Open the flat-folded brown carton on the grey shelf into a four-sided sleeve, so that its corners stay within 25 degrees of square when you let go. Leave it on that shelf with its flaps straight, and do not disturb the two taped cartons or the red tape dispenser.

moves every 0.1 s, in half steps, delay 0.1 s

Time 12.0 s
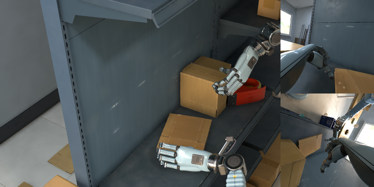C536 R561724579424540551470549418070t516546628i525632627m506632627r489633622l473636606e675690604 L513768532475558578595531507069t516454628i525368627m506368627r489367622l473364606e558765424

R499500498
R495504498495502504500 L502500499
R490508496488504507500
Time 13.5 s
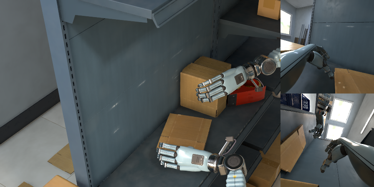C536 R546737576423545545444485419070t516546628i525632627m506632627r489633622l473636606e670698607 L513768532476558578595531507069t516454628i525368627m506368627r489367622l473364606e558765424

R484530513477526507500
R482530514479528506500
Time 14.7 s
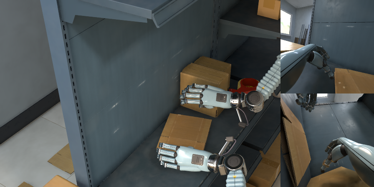C536 R536760590456565562413454486070t516546628i525632627m506632627r489633622l473636606e644710605 L513768532476558578595531507069t516454628i525368627m506368627r489367622l473364606e558765424

R490520519490518497500
R493516516493514499500e482504492
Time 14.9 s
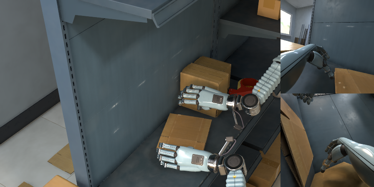C536 R534763593463569562411454498070t516546628i525632627m506632627r489633622l473636606e640713604 L513768532476558578595531507069t516454628i525368627m506368627r489367622l473364606e558765424

R497508508496508500500
hold
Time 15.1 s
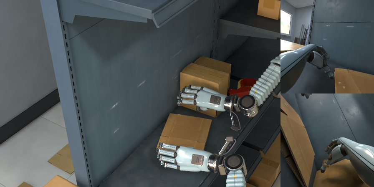C536 R534765594466570562411455502070t516546628i525632627m506632627r489633622l473636606e638714603 L513768532476558578595530507069t516454628i525368627m506368627r489367622l473364606e558765424

R500500500
hold
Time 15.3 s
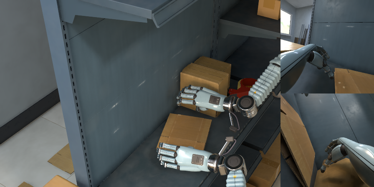C536 R534766594468571562411455505070t516546628i525632627m506632627r489633622l473636606e638714603 L514768532476558578595530507069t516454628i525368627m506368627r489367622l473364606e558765424

hold
R502498499
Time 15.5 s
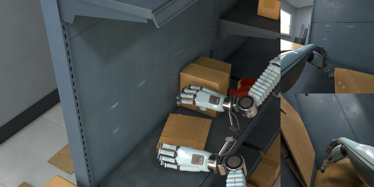C536 R534766595467571562411455505070t516546628i525632627m506632627r489633622l473636606e638714603 L514768532476558578595530507069t516454628i525368627m506368627r489367622l473364606e558765424

R502502499 L500502500
R500510500 L501510502
R499516503 L501518502
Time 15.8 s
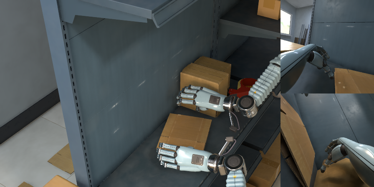C536 R534766595467571562411455505070t516546628i525632627m506632627r489633622l473636606e638714603 L513768532476558578595531507069t516454628i525368627m506368627r489367622l473364606e558765424

R498520501 L501522502
R499520498 L503520501
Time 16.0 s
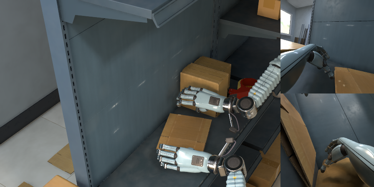C536 R534768595467571562411455505070t516546628i525632627m506632627r489633622l473636606e638715603 L513770532476558578595530507069t516454628i525368627m506368627r489367622l473364606e559766424

R499518498 L503520501500498500500
R499516498 L502518504
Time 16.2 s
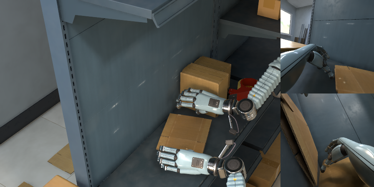C536 R533770595467571562411455505070t516546628i525632627m506632627r489633622l473636606e637717603 L514772532476558578595531507069t516454628i525368627m506368627r489367622l473364606e560767424

R500514496 L502514506
R499508492 L503510507
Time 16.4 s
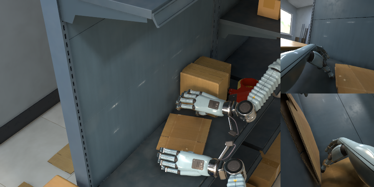C536 R533771595467571562411455505070t516546628i525632627m506632627r489633622l473636606e637718602 L514774532475558578595530508069t516454628i525368627m506368627r489367622l473364606e561768425

R497502488 L505508511
R495500489 L505506513e496502512
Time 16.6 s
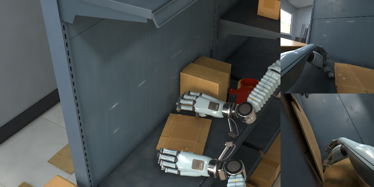C536 R533773594467571562411455505070t516546628i525632627m506632627r489633622l473636606e636719602 L514775533475558578595531508069t516454628i525368627m506368627r489367622l473364606e561769426

R496500491 L504506509t499501500
R496500491 L501506508t499502500
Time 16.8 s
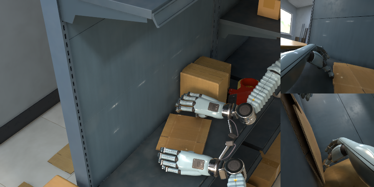C536 R533773592467571562411455505070t516546628i525632627m506632627r489633622l473636606e635720602 L514775534475558578595530508068t517453628i525368627m506368627r489367622l473364606e561769427

Rt501499500 Lt499502500
Lt499503500
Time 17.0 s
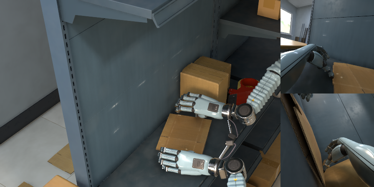C536 R532773592467571562411455505070t515546628i525632627m506632627r489633622l473636606e635720601 L514775534475558578595530508068t517453628i525368627m506368627r489367622l473364606e561769427

L502506506
Rt502500500
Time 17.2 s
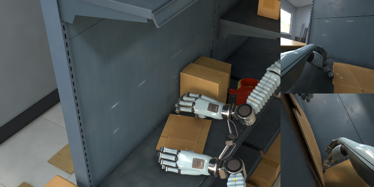C536 R532773592467571562411455505070t515546628i525632627m506632627r489633622l473636606e635720601 L514775534476558578595530507068t516453628i525368627m506368627r489367622l473364606e561769427

R501494497 L502506506t499503499
R502484499e498484501 L502504506
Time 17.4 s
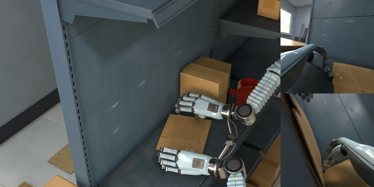C536 R532773592467571562411455505071t515545628i525632627m506632627r489633622l473636606e635720601 L514775534476558578595530507068t516453628i525368627m506368627r489367622l473364606e561769427

R499476498t502500500 Lt499504499
R498470494
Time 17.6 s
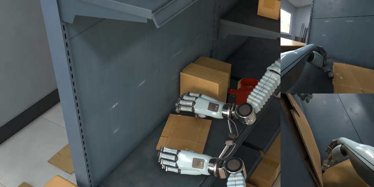C536 R532772592467571562411455505070t516546628i525632627m506632627r489633622l473636606e635718602 L514775535476558578595530507069t516453628i525368627m506368627r489367622l473364606e561769427

R497468493t500499500
R497468488t499500500
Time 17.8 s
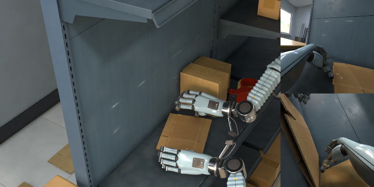C536 R532768591467571562411455505070t517546628i525632627m506632627r489633622l473636606e635716602 L515775535476558578595530508069t516454628i525368627m506368627r489367622l473364606e561769428

R495468483 L501504502
R494468481t499500500
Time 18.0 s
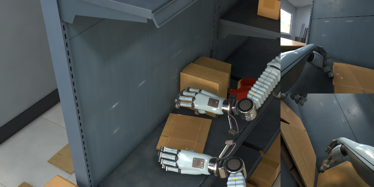C536 R532765590467571562411455505070t517546628i525632627m506632627r489633622l473636606e635714602 L515775535475558578595530508069t516454628i525368627m506368627r489367622l473364606e561769428

R493474477e487482495
R491480473e478484489
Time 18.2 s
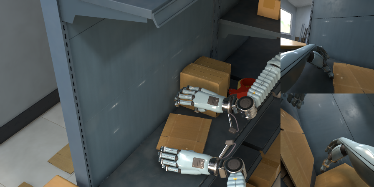C536 R531761588467571562411455505070t516546628i525632627m506632627r489633622l473636606e634713601 L514775535475558578595530508069t516454628i525368627m506368627r489367622l473364606e561769428

R490484471 Lt498504500
R492490469
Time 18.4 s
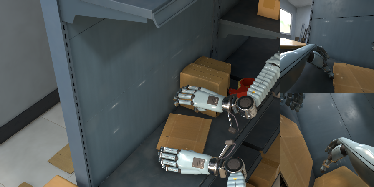C536 R530759585467571562411455505070t516546628i525632627m506632627r489633622l473636606e631711600 L514775535475558578595530508069t516454628i525368627m506368627r489367622l473364606e561769428

R490494470
R490498470
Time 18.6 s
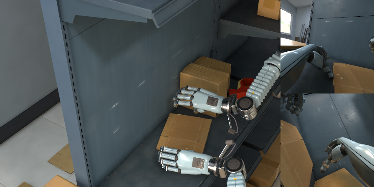C536 R529758581467571562411455505070t516546628i525632627m506632627r489633622l473636606e629711599 L514775535475558578595530508070t516455628i525368627m506368627r489367622l473364606e561769428

R492502475
R494504481 Lt498502499
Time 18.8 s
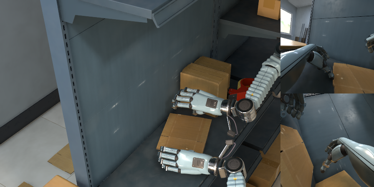C536 R528758578467571562411455505070t516546628i525632627m506632627r489633622l473636606e627712598 L514775535475558578595530508071t516455628i525368627m506368627r489367622l473364606e561769428

hold
R502502504
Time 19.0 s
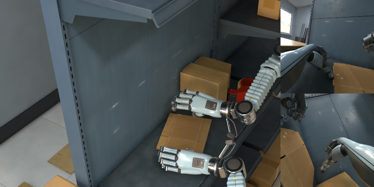C536 R527758576467571562411455505070t516546628i525632627m506632627r489633622l473636606e625712597 L514775535475558578595530508071t516455628i525368627m506368627r489367622l473364606e561769428

R506502515
R507502523 Lt499502499
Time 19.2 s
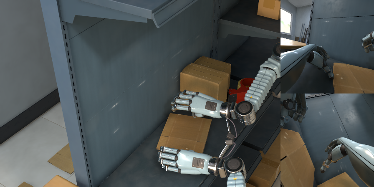C536 R527758576467571562411455505070t516546628i525632627m506632627r489633622l473636606e625713597 L514775535475558578595530508070t516455628i525368627m506368627r489367622l473364606e561769428

R510504529e520490511
R512506534 Lt499501499
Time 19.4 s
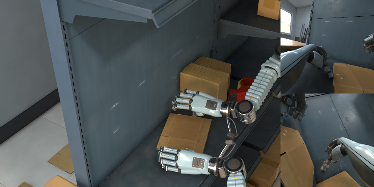C536 R528758578467571562411455505070t516546628i525632627m506632627r489633622l473636606e627713598 L514775535475558578595530508070t516455628i525368627m506368627r489367622l473364606e561769428

R511506537 L502502499
R511510539 L500496496
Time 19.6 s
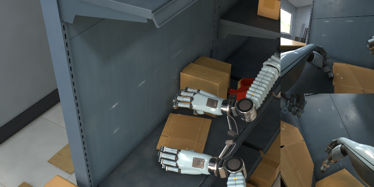C536 R529759582467571562411455505070t516546628i525632627m506632627r489633622l473636606e629711599 L515775535475558578595530508069t516454628i525368627m506368627r489367622l473364606e561769428

R511508532 L496490491
R507500523 L495486487
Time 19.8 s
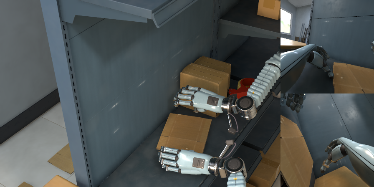C536 R531760586467571562411455505070t516546628i525632627m506632627r489633622l473636606e632712601 L515775535475558578595530508068t516453628i525368627m506368627r489367622l473364606e561769428

R503496514 L497490488t500502500
Lt501501500
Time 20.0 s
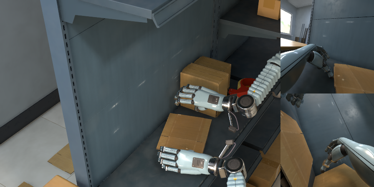C536 R531760589467571562411455505070t516546628i525632627m506632627r489633622l473636606e635712602 L514774533475558578595530508068t515453628i525368627m506368627r489367622l473364606e560768426

hold
L500498500
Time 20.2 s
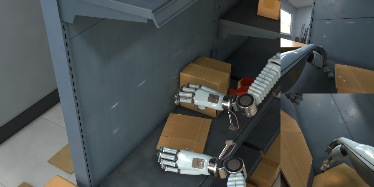C536 R532760590467571562411455505070t516546628i525632627m506632627r489633622l473636606e635712602 L514773533475558578595530508069t516454628i525368627m506368627r489367622l473364606e560768426

R502500499
hold
R501502502
R504508509 L498500496
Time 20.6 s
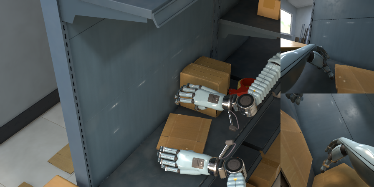C536 R532760589467571562411455505070t516546628i525632627m506632627r489633622l473636606e635712602 L514773533475558578595530508069t516454628i525368627m506368627r489367622l473364606e560768426

R507518517 L494500492
R508528520e508510503 L493500488500502500500
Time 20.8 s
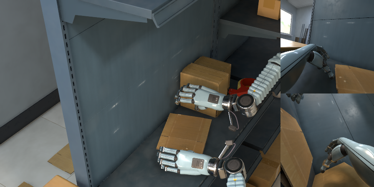C536 R532761590467571562411455505070t516546628i525632627m506632627r489633622l473636606e635712602 L514773532475558578595530508069t516454628i525368627m506368627r489367622l473364606e560768425

R508534519 L492500486
R503534514 L491500484
